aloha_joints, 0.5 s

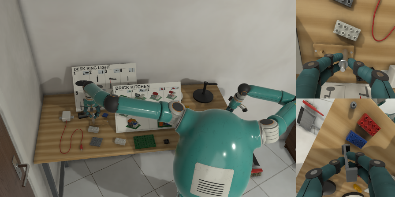R joints 94 61 -62 132 86 -84 -58, 379 -81 109, 9 18 -98, -86 51 2, 0, tips 0 -7 145, 12 8 146, -12 8 146. L joints 112 133 -122 75 112 -71 -111, 180 752 75, 0 0 -100, -37 93 0, 8, tips 0 12 145, 12 -13 146, -12 -13 147. Torso joints 422. Base. Camera -1043 156 1416, 73 15 -67, 22 -97 3
[1.953, 2.318, -2.131, 1.307, 1.946, -1.231, -1.932, 0.06, 0.000, 0.012, 0.145, 0.012, -0.013, 0.146, -0.012, -0.013, 0.147, 1.636, 1.059, -1.079, 2.298, 1.501, -1.462, -1.010, 0.00, 0.000, -0.007, 0.145, 0.012, 0.008, 0.146, -0.012, 0.008, 0.146, 0.422, 0.000, 0.000, 0.000]

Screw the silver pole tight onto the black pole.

[1.939, 2.326, -2.091, 1.310, 1.939, -1.259, -1.928, 0.00, 0.000, -0.006, 0.136, 0.012, -0.001, 0.141, -0.012, 0.002, 0.140, 1.636, 1.059, -1.079, 2.298, 1.501, -1.462, -1.010, 0.00, 0.000, 0.018, 0.130, 0.012, -0.016, 0.132, -0.012, -0.016, 0.132, 0.422, 0.000, 0.000, 0.000]
